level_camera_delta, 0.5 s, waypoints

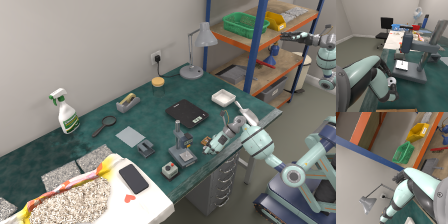R 644 696 1432, -100 -4 -7, -8 26 96, 96, tips 15 -12 123, 21 106 124, 4 106 125, -13 107 122. L 147 1017 899, -48 82 31, 48 -4 87, 14, tips 18 -26 107, 17 -65 109, 6 -44 67, -10 -40 59. Camera 1072, -2 65 76, 100 4 0

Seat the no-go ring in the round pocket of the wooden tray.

R500500500500500500500 L572516540500521497486t500495497i501507497m500500497r500498497
